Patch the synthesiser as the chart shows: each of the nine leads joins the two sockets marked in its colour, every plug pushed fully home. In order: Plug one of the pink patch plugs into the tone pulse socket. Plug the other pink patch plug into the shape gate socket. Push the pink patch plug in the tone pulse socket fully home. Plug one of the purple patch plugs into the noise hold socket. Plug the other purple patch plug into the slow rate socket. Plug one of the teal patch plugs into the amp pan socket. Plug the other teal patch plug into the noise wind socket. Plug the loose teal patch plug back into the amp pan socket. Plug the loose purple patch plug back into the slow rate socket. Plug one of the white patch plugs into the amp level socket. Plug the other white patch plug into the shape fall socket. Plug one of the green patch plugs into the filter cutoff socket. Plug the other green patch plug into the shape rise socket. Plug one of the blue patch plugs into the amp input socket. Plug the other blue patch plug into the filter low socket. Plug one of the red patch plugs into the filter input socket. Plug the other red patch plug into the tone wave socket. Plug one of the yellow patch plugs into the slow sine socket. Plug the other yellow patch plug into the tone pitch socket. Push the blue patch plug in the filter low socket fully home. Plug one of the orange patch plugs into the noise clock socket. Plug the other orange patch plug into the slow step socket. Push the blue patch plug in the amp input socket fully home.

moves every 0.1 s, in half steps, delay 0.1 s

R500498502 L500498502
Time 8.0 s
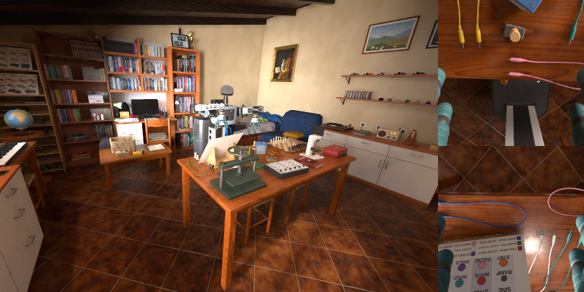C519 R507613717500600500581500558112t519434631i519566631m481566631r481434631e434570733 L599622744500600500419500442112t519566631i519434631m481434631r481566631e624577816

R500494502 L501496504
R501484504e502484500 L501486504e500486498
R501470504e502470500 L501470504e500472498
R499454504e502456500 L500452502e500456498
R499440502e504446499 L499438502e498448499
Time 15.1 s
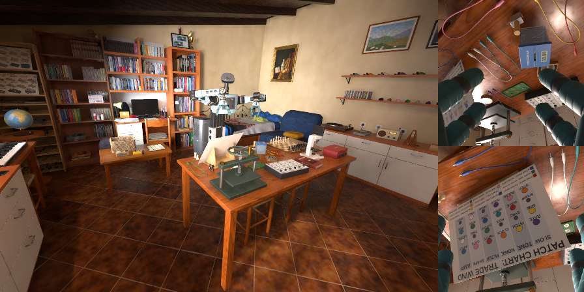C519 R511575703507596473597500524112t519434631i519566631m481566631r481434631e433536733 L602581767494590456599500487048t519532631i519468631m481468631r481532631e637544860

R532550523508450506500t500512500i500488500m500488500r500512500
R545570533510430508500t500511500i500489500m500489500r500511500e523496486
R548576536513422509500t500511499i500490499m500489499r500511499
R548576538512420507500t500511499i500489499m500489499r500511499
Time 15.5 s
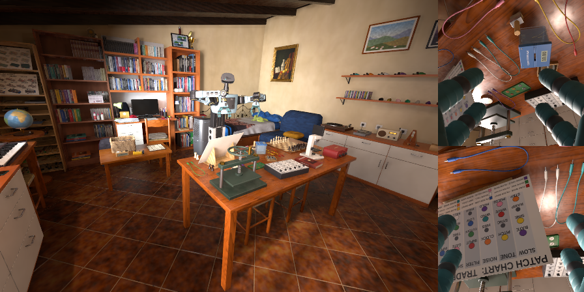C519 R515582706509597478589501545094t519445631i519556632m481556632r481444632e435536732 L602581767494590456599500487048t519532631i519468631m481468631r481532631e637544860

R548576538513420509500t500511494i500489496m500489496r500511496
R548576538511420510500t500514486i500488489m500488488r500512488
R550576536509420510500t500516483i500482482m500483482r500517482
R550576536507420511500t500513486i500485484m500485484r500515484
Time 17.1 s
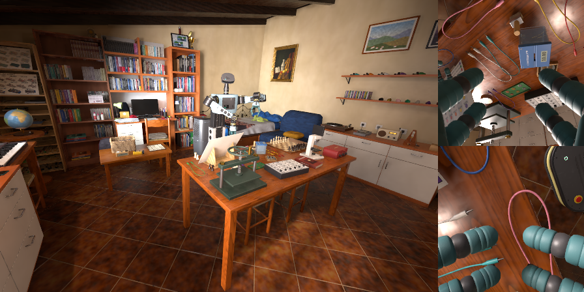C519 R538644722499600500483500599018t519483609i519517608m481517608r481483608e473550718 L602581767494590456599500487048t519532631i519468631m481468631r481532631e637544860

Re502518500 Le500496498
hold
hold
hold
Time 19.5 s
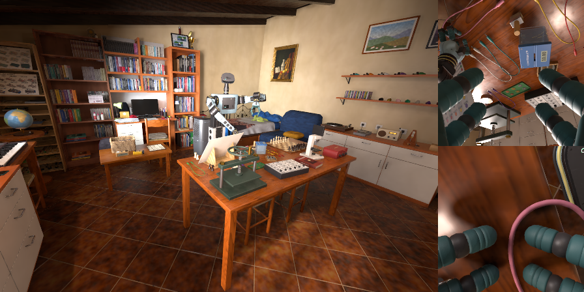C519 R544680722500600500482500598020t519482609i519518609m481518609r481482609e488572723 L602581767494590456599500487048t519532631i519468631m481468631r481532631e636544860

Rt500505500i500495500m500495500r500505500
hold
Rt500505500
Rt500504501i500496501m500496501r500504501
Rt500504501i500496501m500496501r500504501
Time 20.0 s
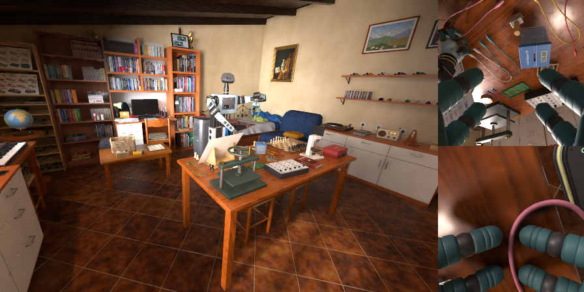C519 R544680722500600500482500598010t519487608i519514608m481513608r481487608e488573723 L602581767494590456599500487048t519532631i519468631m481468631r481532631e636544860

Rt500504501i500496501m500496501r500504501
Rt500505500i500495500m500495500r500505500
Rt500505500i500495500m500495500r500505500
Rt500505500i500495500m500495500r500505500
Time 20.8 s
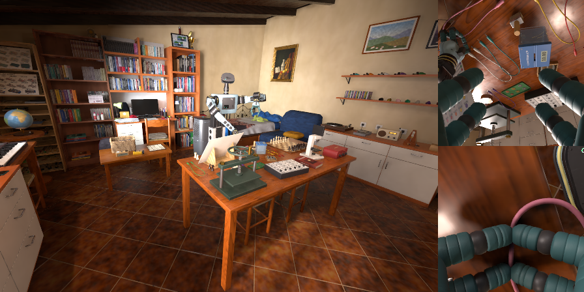C519 R544679722500600500482500598000t519495611i519508610m481507610r481493611e487572723 L602581767494590456599500487048t519532631i519468631m481468631r481532631e636544860

Rt500504496i500494495m500494495r500506495
hold
hold
R497498503t500505496i500492495m500492495r500508495
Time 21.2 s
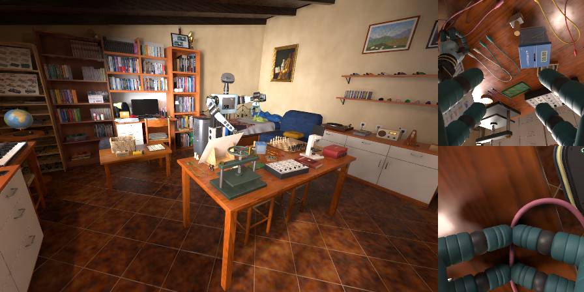C519 R544680722500600500482500598000t519495610i519508610m481506610r481494610e487572723 L602581767494590456599500487048t519532631i519468631m481468631r481532631e636544860

R497492503t500510493i500486489m500486489r500514489
R496482501t500514488i500480481m500480481r500520481
R498472500t500515486i500478478m500479478r500521478
R499464502
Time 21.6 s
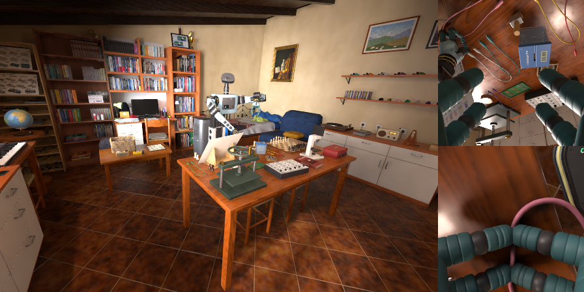C519 R544679723500600500482500598000t519496610i519507610m481505609r481495610e487572723 L602581767494590456599500487048t519532631i519468631m481468631r481532631e636544860

R499462502
R498472500
hold
R498494500
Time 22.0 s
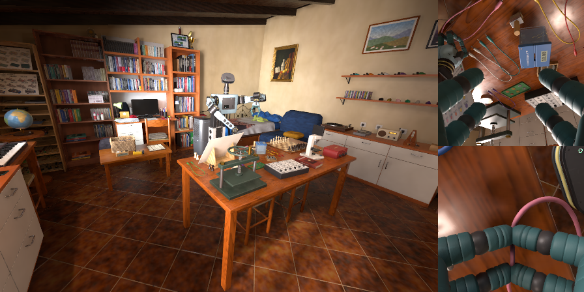C519 R544673723500600500482500598000t519496610i519507609m481505609r481495609e485568721 L602581767494590456599500487048t519532631i519468631m481468631r481532631e636544860

hold
hold
hold
hold
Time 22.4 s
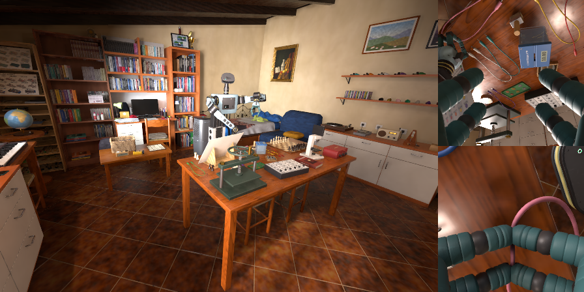C519 R544672723500600500482500598000t519496610i519507609m481505609r481495610e485568721 L602581767494590456599500487048t519532631i519468631m481468631r481532631e636544860

Rt500514488m500494502r500506502
Rm500503505r500497505
Rt500514487m500505505r500495505
Rm500507505r500493505
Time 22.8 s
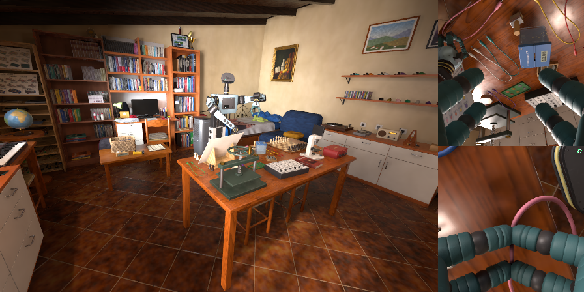C519 R544672723500600500482500598000t519496610i519507609m481506613r481494613e485568721 L602581767494590456599500487048t519532631i519468631m481468631r481532631e636544860

Rm500506505r500494505
Rm500505505r500495505
Rm500504504r500496504
Rm500504504r500496504
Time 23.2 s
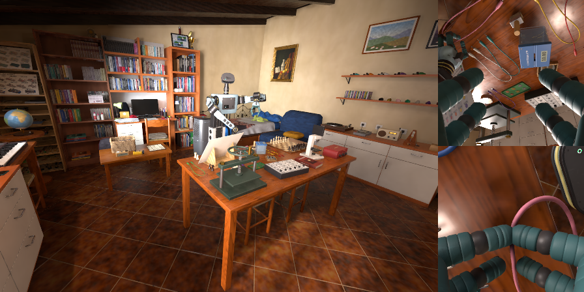C519 R544672723500600500482500598000t519496610i519507610m481513619r481487619e485568721 L602581767494590456599500487048t519532631i519468631m481468631r481532631e636544860

Rm500504504r500496504
Rm500504504r500496504
Rm500505504r500496504
Rm500505503r500495503
Rm500505503r500495503
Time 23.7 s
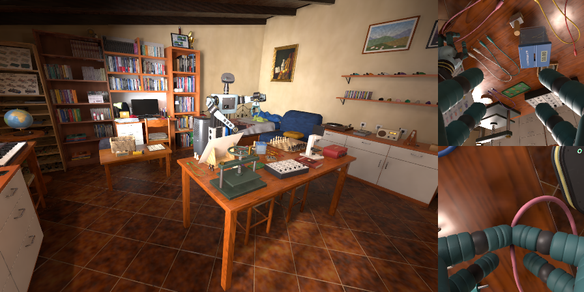C519 R544672723500600500482500598000t519496610i519507610m481520625r481480625e485568721 L602581767494590456599500487048t519532631i519468631m481468631r481532631e636544860

Rm500505503r500495503
Rm500493502r500507502
Rm500493502r500507502
Rm500493502r500507502
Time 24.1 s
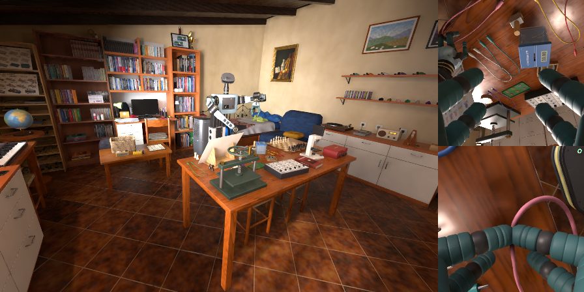C519 R544672723500600500482500598000t519496610i519507610m481521628r481479629e485568721 L602581767494590456599500487048t519532631i519468631m481468631r481532631e636544860

Rm500492501r500508501
Rm500491500r500509500
Rm500489498r500511498
Rm500490498r500510498
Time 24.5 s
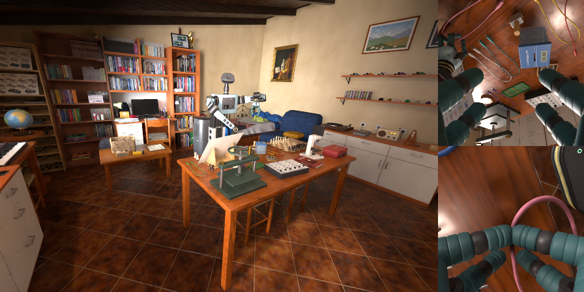C519 R544672723500600500482500598000t519496610i519507610m481511630r481489630e485568721 L602581767494590456599500487048t519532631i519468631m481468631r481532631e636544860

hold
hold
hold
R508472506
R515444511e501468494
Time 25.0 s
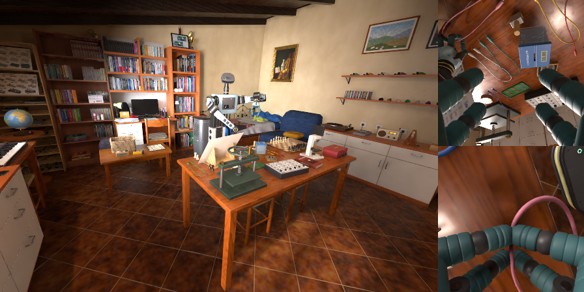C519 R544672723500600500482500598000t519496610i519507610m481507629r481494629e485568721 L602581767494590456599500487048t519532631i519468631m481468631r481532631e636544860

R529416518e504454493
R537402524e509446494
R546394530501500496500
R551390533502500491500
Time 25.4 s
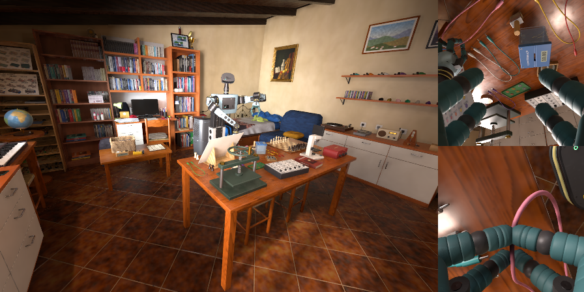C519 R548661725501600500482501598000t519496610i519507610m481507629r481494629e485561720 L602581767494590456599500487048t519532631i519468631m481468631r481532631e636544860

R555388534504500483500
R558390538507500476500
R558390538507500468500e479458497
R558390538508500463500
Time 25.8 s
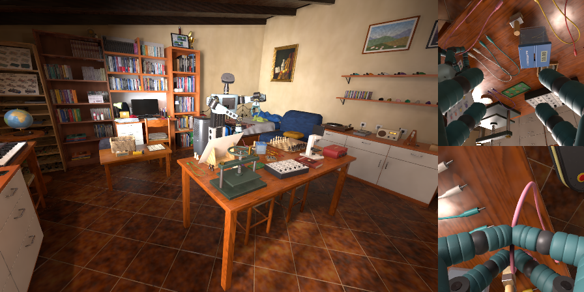C519 R557643730509600501483501598000t519496610i519507609m481507629r481494629e484554719 L602581767494590456599500487048t519532631i519468631m481468631r481532631e636544860

R556388536509500461500
R553386535509500459500
R547384526507500459500
R541382517506502464500e465468500
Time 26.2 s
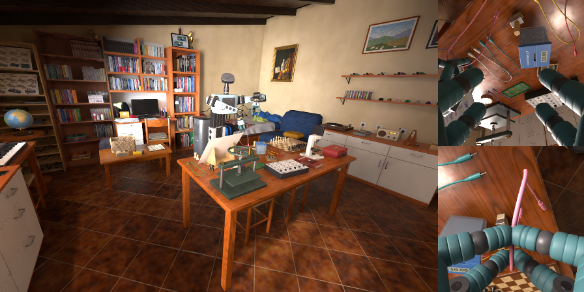C519 R567624737530595505483500599000t519496610i519507609m481507629r481494629e480548719 L602581767494590456599500487048t519532631i519468631m481468631r481532631e636544860

R534378504503506469500
R528376495502508475500
R522374489501510477500
R522372487501510479500 L498502500
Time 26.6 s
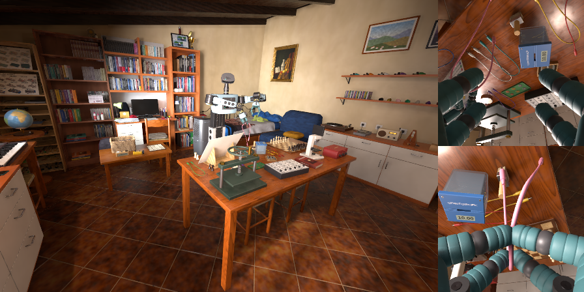C519 R574603738548588506486501599000t519496610i519507609m481507629r481494629e474542719 L602581767494590456599500487048t519532631i519468631m481468631r481532631e636544860

R522370487501512477500e483464508 L494514493498500500500
R521372485501512479500e488462509 L492530483494500499500
R521372485501512479500e492462510 L486558466488502501500
R521372485501510477500e494468510 L480582451482502502500
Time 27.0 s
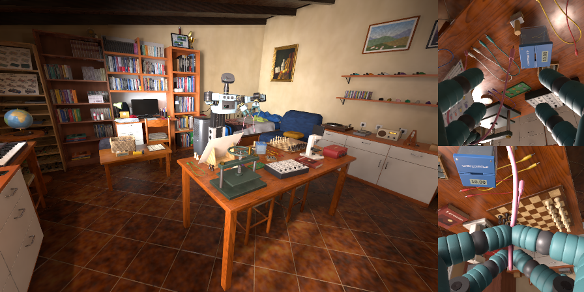C519 R579582735558581502493502600000t519496610i519506609m481507629r481494629e471536720 L602583766494589456599500487048t519532631i519468631m481468631r481532631e637544859

R527376483500512473500e496472509 L478602442480502503500
R532380478498516467500e498474509 L475608438478502503500
R541386472499522461500 L475610438476504504500
R547392466500524455500 L475606440476504504500
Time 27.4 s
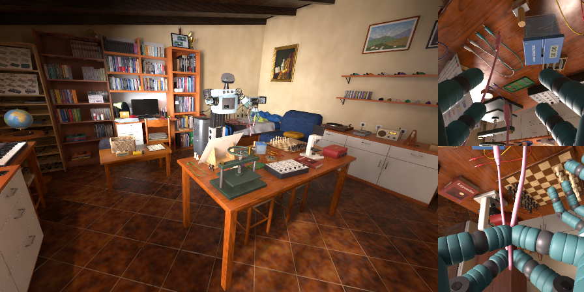C519 R583561732569572498500503600000t519496610i519506609m481507629r481494629e470531722 L599599756492585447599500486048t519532631i519468631m481468631r481532631e637550854

R544408469500522457500 L477592448480504503500
R535430475500518465500 L483572461484502502500
R520458487501512477500 L488544476
R509478496
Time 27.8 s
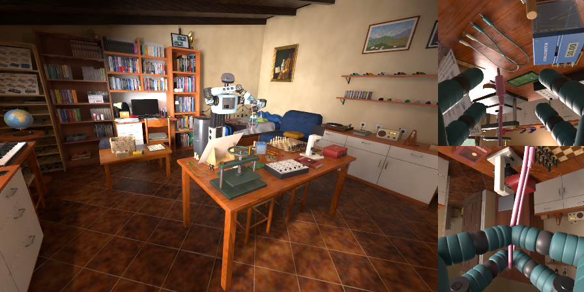C519 R591544726583555488513501599000t519496610i519506609m481507629r481494629e471528723 L595615747490578439599500484048t519532631i519468631m481468631r481532631e636559847

hold
hold
L499498502498500500500
hold
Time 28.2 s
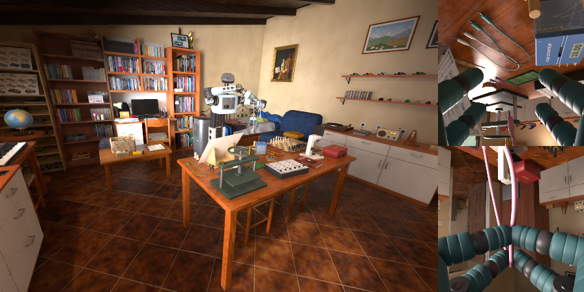C519 R593542725585550486516500599000t519496610i519506609m481507629r481493629e471528723 L595617745490577437599500484048t519532631i519468631m481468631r481532631e636561846

hold
hold
hold
hold
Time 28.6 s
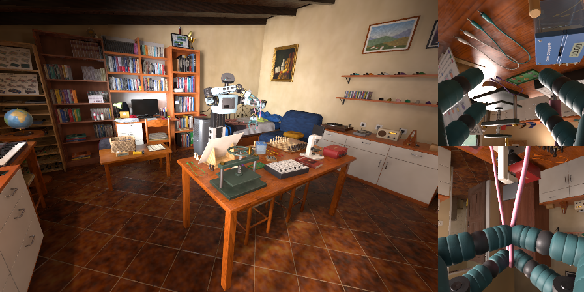C519 R593542725585550486516500599000t519496610i519506609m481507629r481493629e471528723 L595617745489576436599500484048t519532631i519468631m481468631r481532631e636561847

hold
hold
hold
hold
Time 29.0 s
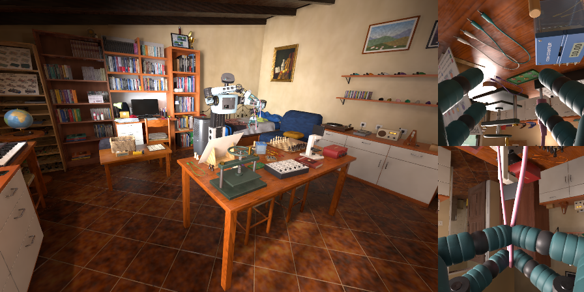C519 R593542725585550486516500599000t519496610i519506609m481507629r481494629e471528723 L595617745489576436599500484048t519532631i519468631m481468631r481532631e636561847

hold
hold
hold
hold
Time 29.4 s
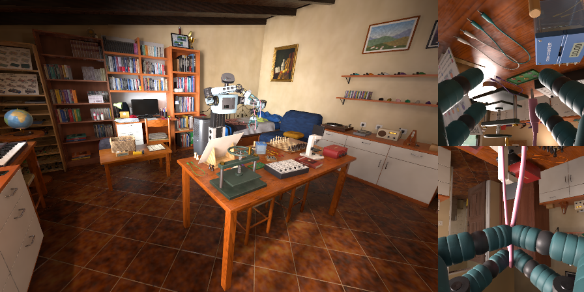C519 R593542725585550486516500599000t519496610i519506609m481507629r481494629e471528723 L595617745489576436599500484048t519532631i519468631m481468631r481532631e636561847

hold
hold
hold
hold
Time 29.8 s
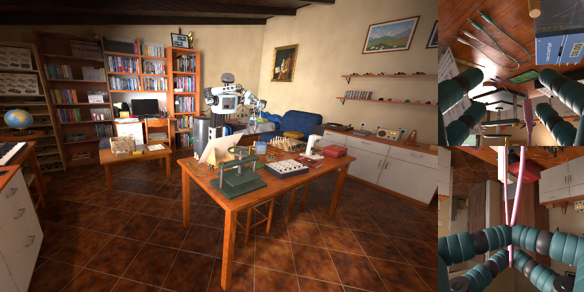C519 R593542725585550486516500599000t519496610i519506609m481507629r481494629e471528723 L595617745489576436599500484048t519532631i519468631m481468631r481532631e636561847

hold
hold
hold
hold
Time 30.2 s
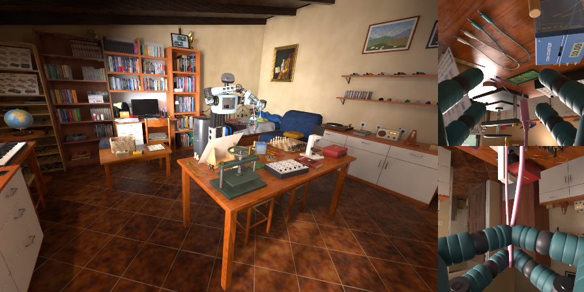C519 R593542725585550486516500599000t519496610i519506609m481507629r481494629e471528723 L595617745489576436599500484048t519532631i519468631m481468631r481532631e636561847

hold
hold
hold
hold
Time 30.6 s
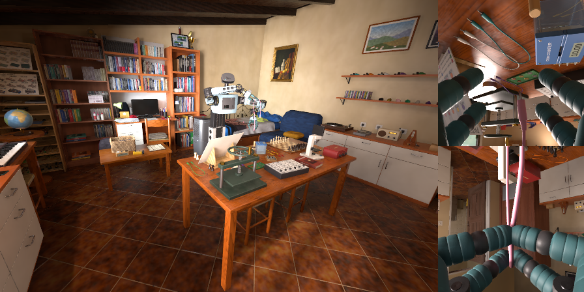C519 R593542725585550486516500599000t519496610i519506609m481507629r481494629e471528723 L595617745489576436599500484048t519532631i519468631m481468631r481532631e636561847

hold
hold
hold
hold
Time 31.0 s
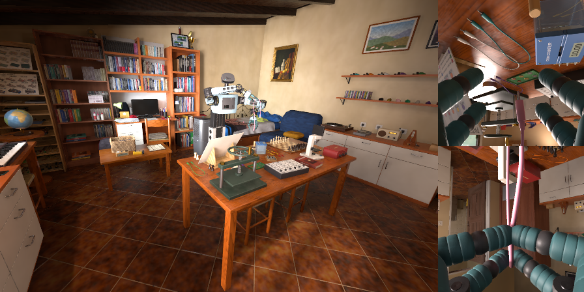C519 R593542725585550486516500599000t519496610i519506609m481507629r481494629e471528723 L595617745489576436599500484048t519532631i519468631m481468631r481532631e636561847

hold
hold
hold
hold
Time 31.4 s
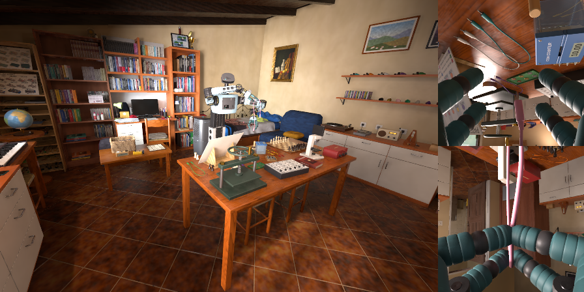C519 R593542725585550486516500599000t519496610i519506609m481507629r481494629e471528723 L595617745489576436599500484048t519532631i519468631m481468631r481532631e636561847

hold
L506486480502500508500t500495500i500505500m500505500r500495500
L512472456504500516500
L512466440502500518500t500495500i500505500m500505500r500495500e494482456
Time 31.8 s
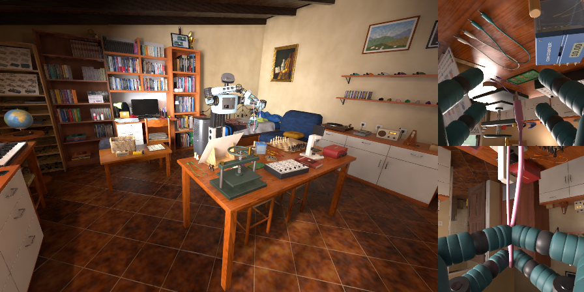C519 R593542725585550486516500599000t519496610i519506609m481507629r481494629e471528723 L595617745489576436599501484046t519531631i519469631m481469631r481531631e636561846

L505470433501500514500t500495500i500506500m500506500r500494500
L499480434t500494500i500506500m500506500r500494500
L493488436t500495499i500507498m500507498r500493498
L489494447t500486496i500521493m500521493r500479493
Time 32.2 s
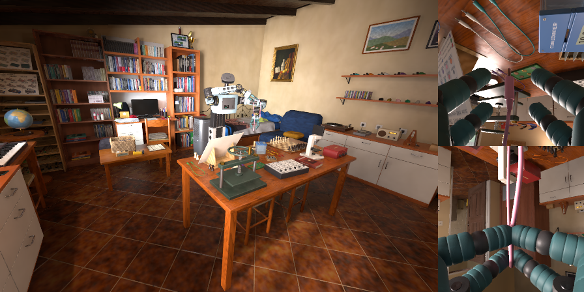C519 R593542725585550486516500599000t519496610i519506609m481507629r481494629e471528723 L596612734482576438598510484032t519524631i519476631m481476631r481524631e635558838

L490498459t500499500i500501500m500501500r500499500
Lt500503501
L498500490i500491503m500491503r500509503
hold
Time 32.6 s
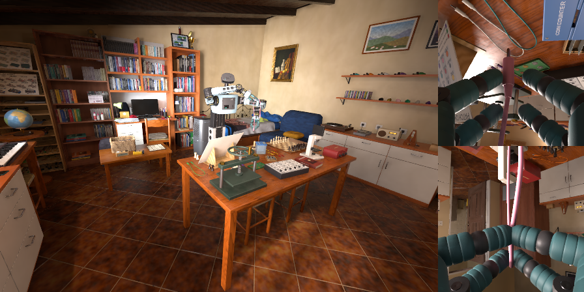C519 R593542725585550486516500599000t519496610i519506609m481507629r481494629e471528723 L595612726482576438598510484020t519519630i519483630m481483630r481517630e632559831

hold
L499498502
hold
L496498501
L494498499
hold
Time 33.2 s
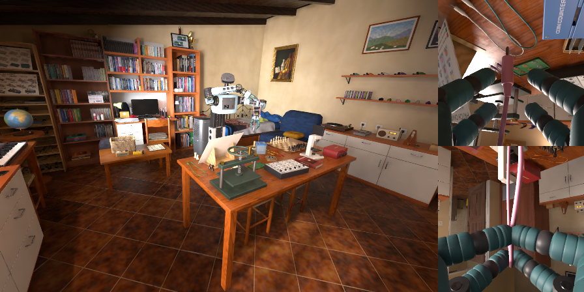C519 R593542725585550486516500599000t519496610i519506609m481507629r481494629e471528723 L595612725482576438598510484027t519522631i519478631m481478631r481522631e632559831

hold
hold
hold
L499500502t500495500i500505500m500505500r500495500
L496500501
